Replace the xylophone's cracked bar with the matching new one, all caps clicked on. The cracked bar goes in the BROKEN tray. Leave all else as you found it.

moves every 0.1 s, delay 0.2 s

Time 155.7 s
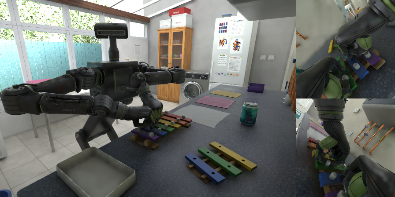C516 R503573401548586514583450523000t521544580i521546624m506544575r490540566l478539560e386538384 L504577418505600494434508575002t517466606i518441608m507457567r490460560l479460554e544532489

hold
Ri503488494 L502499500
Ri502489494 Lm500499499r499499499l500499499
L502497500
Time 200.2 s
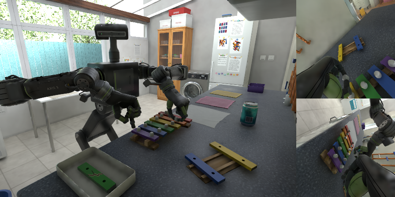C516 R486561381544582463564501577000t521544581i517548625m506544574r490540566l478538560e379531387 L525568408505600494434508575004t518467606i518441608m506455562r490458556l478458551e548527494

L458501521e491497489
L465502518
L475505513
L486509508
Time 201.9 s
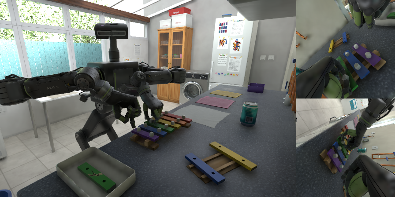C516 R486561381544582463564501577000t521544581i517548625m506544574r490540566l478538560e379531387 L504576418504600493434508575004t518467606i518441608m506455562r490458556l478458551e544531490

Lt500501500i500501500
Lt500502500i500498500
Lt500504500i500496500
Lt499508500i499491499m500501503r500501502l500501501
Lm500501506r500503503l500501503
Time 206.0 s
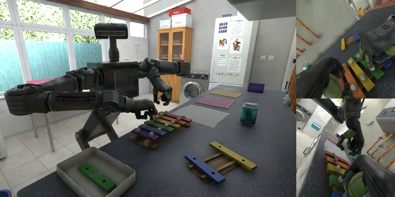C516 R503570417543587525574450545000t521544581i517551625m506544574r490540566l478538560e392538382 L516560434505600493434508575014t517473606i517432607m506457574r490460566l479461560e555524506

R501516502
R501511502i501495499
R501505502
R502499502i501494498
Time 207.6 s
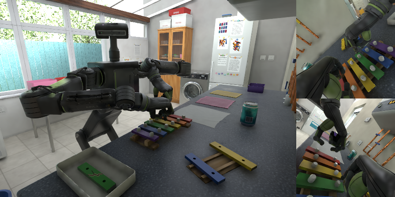C516 R519564404541588525575452546000t521544580i518546624m506544574r490540566l478538560e407538378 L516560433505600493434508575014t517473606i517432607m506457574r490460566l479461560e555524505

hold
R500500501
R499504501
R500508502
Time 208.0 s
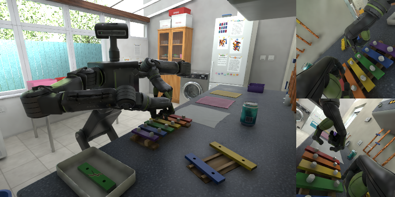C516 R519564404541588525575453546000t521544581i517548624m506544574r490540566l478538560e407538378 L516560433505600493434508575014t517473606i517432607m506457574r490460566l479461560e555524505

R500509502
R500508502
R500508501
R500508501
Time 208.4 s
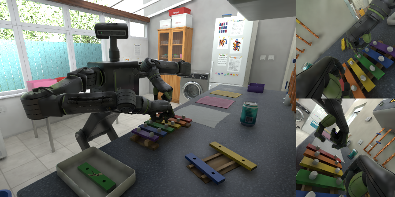C516 R519568404541588525575452546000t521544581i517548624m506544574r490540566l478538560e407540379 L516560433505600493434508575014t517473606i517432607m506457574r490460566l479461560e555524505

R499508502
R499510502
R500513501
R500514502
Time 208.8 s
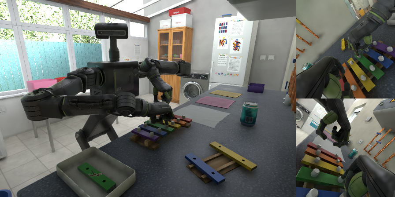C516 R519570404542587525575452545000t521544581i517549625m506544574r490540566l478538560e407541379 L516560434505600493434508575014t517473606i517432607m506457574r490460566l479461560e555524505

R500516502i500497499 L501499501
R500517502
hold
Ri501496499
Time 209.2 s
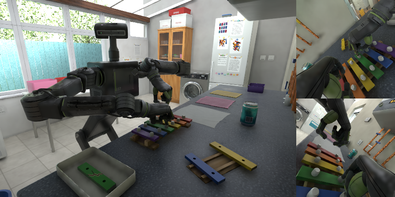C516 R519570404543587525574451545000t521544581i517550625m506544574r490540566l478538560e407542379 L516560434505600493434508575014t517473606i517432607m506457574r490460566l479461560e555524506

R501512502i501495498
R501506502e502496499
R501500502
R500494501i500497499
R499488501500500501500i500497499
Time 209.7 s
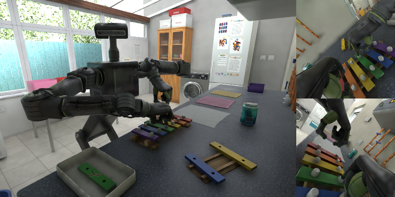C516 R519569404542588525575452545000t521544580i517547624m506544574r490540566l478538560e407540379 L516560434505600493434508575014t517473606i517432607m506457574r490460566l479461560e555524506

R498484502i500499500
R499484502i500501500
R500487502i500502501
Ri499503501
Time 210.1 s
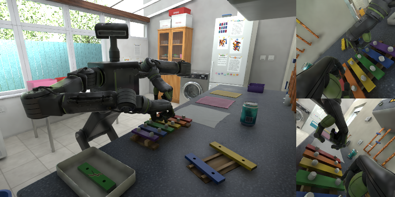C516 R519565404540588525575453545000t521544580i518545623m506544574r490540566l478538560e407538378 L517560433505600493434508575014t517473606i517432607m506457574r490460566l479461560e555524505

hold
hold
hold
R494489502 L500491502t499507500i499494500
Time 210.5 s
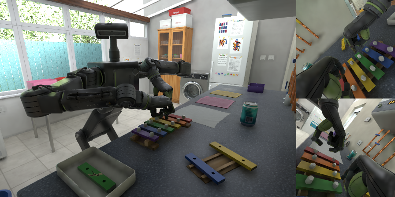C516 R519563404540588525575453545000t521544581i517548624m506544574r490540566l478538560e408538378 L517560434505600493434508575014t517473606i517432607m506457574r490460566l479461560e555524506

R488479502 L500482502t498515507i498483509
R476474503 L499477501t498518514i498482516
R465476504 L499476501t499515515
R463479503 L499479502i500494507
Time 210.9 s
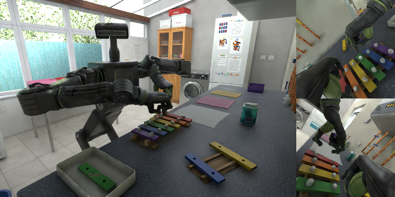C516 R514556405540588525575453546000t521544581i517548624m506544574r490540566l478538560e402535379 L517554434505600493434508575035t515487614i515417617m506457574r490460566l479461560e555521505

R468483503 L499484502i500498502
R476487503 L500492501t500501501
R484491503 L501497501
R491495502 Lt500501500
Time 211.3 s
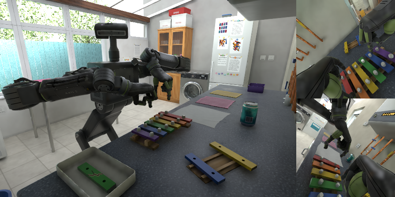C516 R499549405541588524575452545000t521544581i517548624m506544574r490540566l478538560e390532382 L516548434505600493434508575046t515495623i515411624m506457574r490460566l479461560e554518505

hold
hold
hold
hold
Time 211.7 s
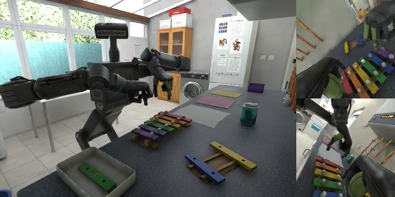C516 R497548406540588525575453546000t521544581i517548624m506544574r490540566l478538560e388532383 L517548434505600493434508575047t515496623i515411624m506457574r490460566l479461560e554518505

hold
hold
hold
hold
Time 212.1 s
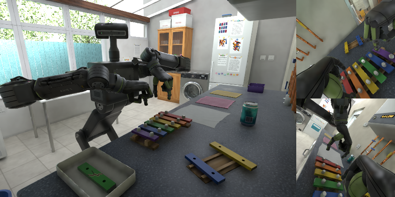C516 R497548405540588525575453546000t521544581i517548624m506544574r490540566l478538560e388532383 L516548434505600493434508575047t515496623i515411624m506457574r490460566l479461560e554518505

hold
hold
hold
hold
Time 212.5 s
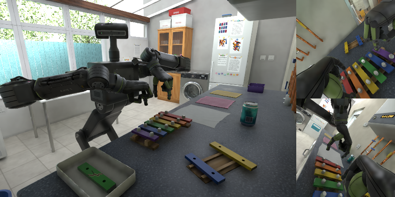C516 R497548405540588525575453546000t521544581i517548624m506544574r490540566l478538560e388532383 L516548434505600493434508575047t515496623i515411624m506457574r490460566l479461560e554518505

done
